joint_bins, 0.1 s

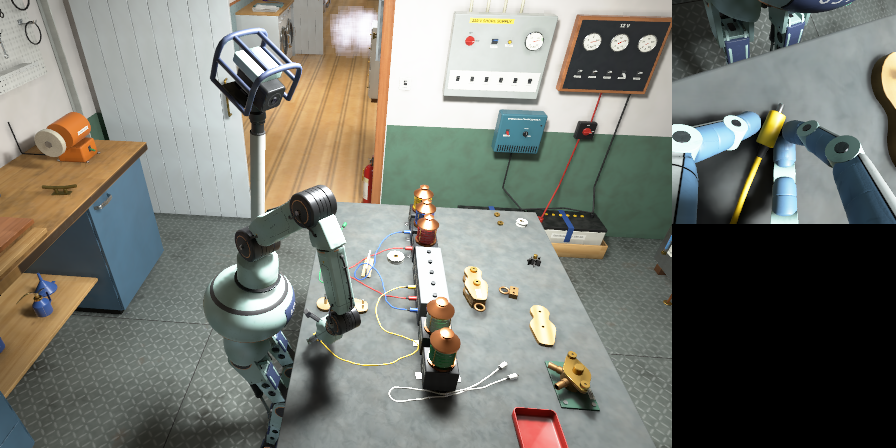R joints 41 37 120 13 55 -94, 220 -164 16, -34 46 -82, 76 64 5, 13, tips 0 -30 146, 8 3 148, -5 3 147. Torso joints 309. Base. Camera 352 -1206 1196, -7 82 -57, 100 9 1

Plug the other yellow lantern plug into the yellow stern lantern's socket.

128 129 128 128 128 128 1 128 128 127 123 125 125 133 125 125 128 128 128 128
